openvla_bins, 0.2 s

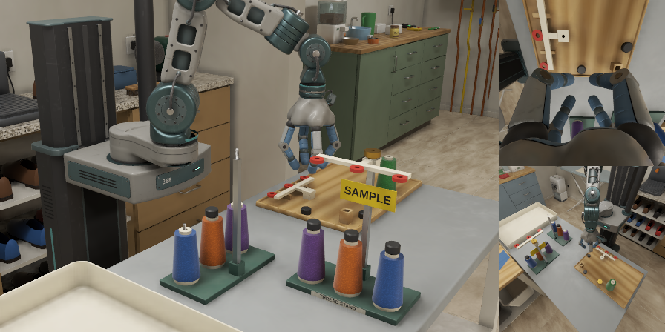R 140 -9 1400, -1 95 33, 17 32 -93, 43, tips 0 -31 158, 31 0 158, 0 31 157, -31 0 158. Base. Camera 1398, 1 -94 -33

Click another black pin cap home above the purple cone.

128 146 135 128 128 128 68 128 128 128 128 128 128 128 128 128 128 128 128 128 128 128
